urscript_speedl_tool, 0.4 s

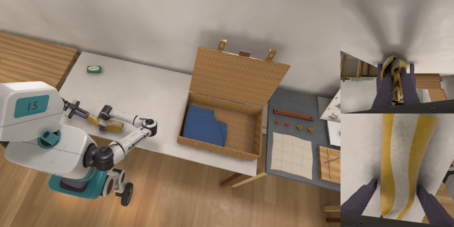R -441 1394 596, -33 94 8, -24 0 -97, 91. L -525 1368 628, 86 43 -27, 24 14 96, 16. Base. Camera 1412, 3 90 44, 100 -3 0

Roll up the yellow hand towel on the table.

speedl(in_tool([0.000, -0.001, 0.000, 0.00, 0.00, 0.00]), a=5) # right
rq_move(86) # right
speedl(in_tool([0.000, 0.000, 0.000, 0.00, 0.00, 0.00]), a=5) # left
rq_move(227) # left
set_base([0.000, 0.000, 0.000])
